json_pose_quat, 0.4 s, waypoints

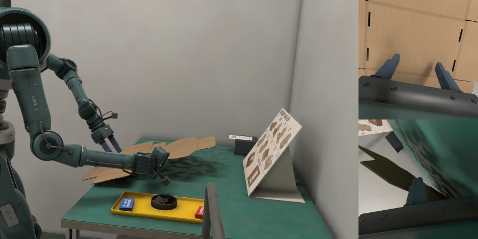R 562 -188 823, 76 60 -25, -42 16 -89, 0. L 438 43 808, 48 -36 -80, -59 -80 0, 80. Base. Camera -43 -1393 1251, 47 86 -19, 88 -46 6
{"right": {"position": [0.562, -0.188, 0.823], "rotation": [0.595, -0.628, 0.477, -0.151], "gripper": 0.000}, "left": {"position": [0.438, 0.043, 0.808], "rotation": [0.100, 0.901, -0.296, 0.302], "gripper": 0.080}, "base": [0.000, 0.000, 0.000]}

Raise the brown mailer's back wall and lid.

{"right": {"position": [0.562, -0.188, 0.824], "rotation": [0.597, -0.627, 0.476, -0.152]}, "left": {"position": [0.465, 0.023, 0.788], "rotation": [0.129, 0.866, -0.286, 0.391]}}
